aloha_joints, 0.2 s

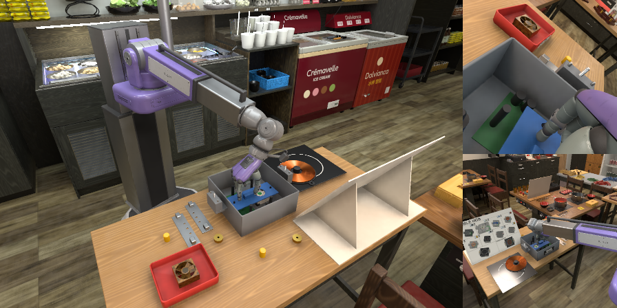R joints -2 79 186 -31 -89 110, 699 -78 52, 4 7 -100, -26 -96 -8, 28, tips 15 13 122, 15 77 123, 7 34 79, -8 29 71, -17 31 63. Torso joints 706. Base. Camera 1161 -621 668, -59 60 -54, 71 70 0
[-0.029, 1.381, 0.186, -0.550, -1.545, 1.928, 0.30, 0.015, 0.013, 0.122, 0.015, 0.077, 0.123, 0.007, 0.034, 0.079, -0.008, 0.029, 0.071, -0.017, 0.031, 0.063, 0.706, 0.000, 0.000, 0.000]

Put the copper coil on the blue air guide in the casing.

[-0.030, 1.400, 0.184, -0.549, -1.563, 1.919, 0.28, 0.015, 0.015, 0.122, 0.015, 0.078, 0.123, 0.007, 0.036, 0.086, -0.009, 0.030, 0.074, -0.017, 0.032, 0.066, 0.706, 0.000, 0.000, 0.000]
